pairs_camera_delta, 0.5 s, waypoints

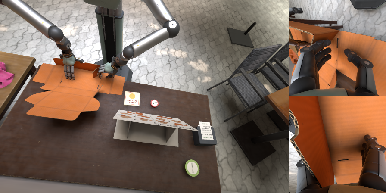R -526 -197 1005, -17 51 84, -8 84 -53, 126, tips 0 -76 144, 23 74 146, 0 74 146, -23 74 147. L -300 -157 994, -68 31 67, 73 39 56, 34, tips 0 27 145, 23 -26 147, 0 -25 146, -23 -25 147. Base. Camera 883, 16 -46 -87

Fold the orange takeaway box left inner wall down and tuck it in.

R: position x=-2 y=+3 z=+10 rotation rx=+3.5 ry=+0.3 rz=-0.1 grip=-10 thumb thumb_x=+0 thumb_y=+0 thumb_z=+1 index index_x=+0 index_y=-3 index_z=+2 middle middle_x=+0 middle_y=-6 middle_z=+1 ring ring_x=+0 ring_y=-4 ring_z=+1 | L: position x=+81 y=+0 z=+2 rotation rx=+0.1 ry=-0.1 rz=+0.1 grip=-1 thumb thumb_x=+0 thumb_y=+0 thumb_z=+0 index index_x=+0 index_y=+1 index_z=+0 middle middle_x=+0 middle_y=+0 middle_z=+0 ring ring_x=+0 ring_y=+0 ring_z=+0 | base forward=+0 left=+0 turn_left=+0.0
